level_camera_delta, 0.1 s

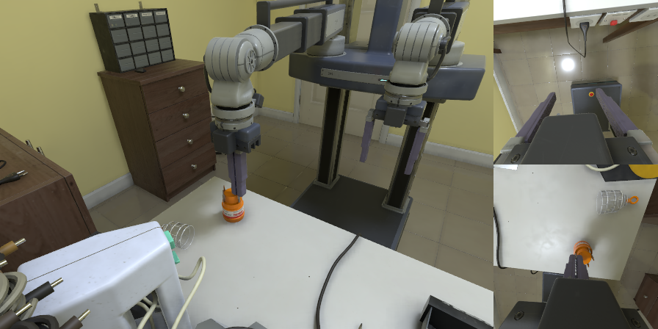R -28 320 434, 0 100 0, -83 0 56, 2. L 290 320 515, 0 100 0, -80 0 60, 80. Camera 1147, -2 52 85, 100 4 0

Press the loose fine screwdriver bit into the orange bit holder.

R501500500500500500512 L500500500
